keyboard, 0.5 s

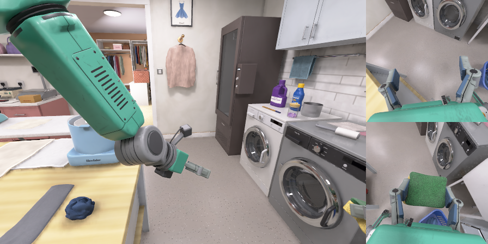R 383 269 210, 24 64 73, 95 0 -31, 71. L 18 290 400, 47 65 60, 79 0 -61, 116. Base. Head 28 20. Camera 420, 0 35 94, 100 0 0

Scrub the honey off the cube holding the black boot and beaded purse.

R> d1 x1 L> d1 B 125 1 1.3
